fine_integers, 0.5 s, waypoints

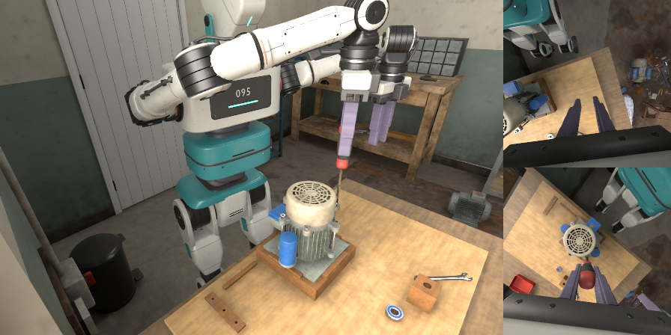R 459 61 331, 0 0 -100, -65 76 0, 29. L 400 289 270, 0 0 -100, 0 100 0, 30. Base. Camera 808 -420 597, -73 49 -49, 57 82 -2
45875,6093,33143,-10857,29468,-15,2860,39968,28868,26971,-68,-31402,-22,2968,0,0,0

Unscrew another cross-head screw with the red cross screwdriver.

45876,6132,33620,-9233,30013,-11,33,39969,28859,26974,-68,-31401,-21,2968,1,1,0
